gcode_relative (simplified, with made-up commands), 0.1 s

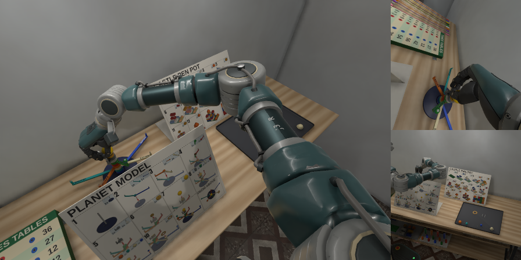R 551 109 180, -1 -1 -100, 16 99 -1, 5, tips 15 35 125, 23 55 125, 6 57 126, -10 41 61, -21 40 56. Base. Head -24 50. Camera 125 -33 706, 59 -26 -77, -41 -91 0

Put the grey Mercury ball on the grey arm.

G91 G1 X0.1 Y0.5 Z-2.3 A-0.8 B-0.7 C0.5 S0.0
